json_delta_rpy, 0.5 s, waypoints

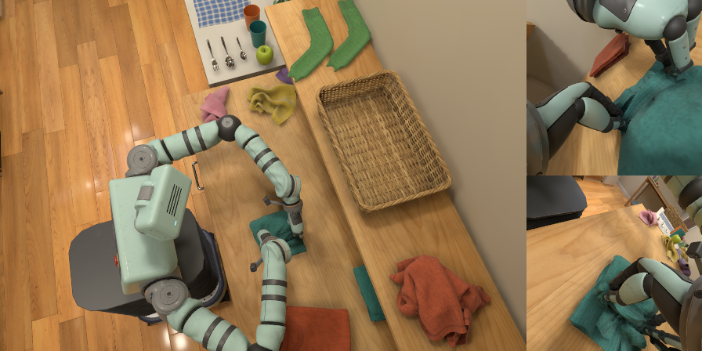R 454 -121 836, 1 -12 -99, -7 99 -12, 0, tips 11 32 105, 16 44 106, 3 41 105. L 567 -114 836, 0 -12 -99, -7 99 -12, 0, tips 12 -29 105, 17 -41 105, 3 -41 105. Base. Camera 414 -392 2130, 8 37 -93, 96 -28 -4

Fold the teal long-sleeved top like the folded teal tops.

{"right": {"position": {"x": 0.1, "y": -8.9, "z": -0.1}, "grip": 0.46, "thumb": {"thumb_x": 1.4, "thumb_y": -16.1, "thumb_z": -0.9}, "index": {"index_x": 1.4, "index_y": 18.4, "index_z": -1.1}, "middle": {"middle_x": 1.1, "middle_y": 26.6, "middle_z": -0.5}}, "left": {"position": {"x": -0.3, "y": -9.5, "z": -0.5}, "grip": 0.47, "thumb": {"thumb_x": 0.8, "thumb_y": 16.6, "thumb_z": -1.0}, "index": {"index_x": 0.7, "index_y": -21.7, "index_z": -0.1}, "middle": {"middle_x": -0.1, "middle_y": -21.0, "middle_z": -0.3}}}
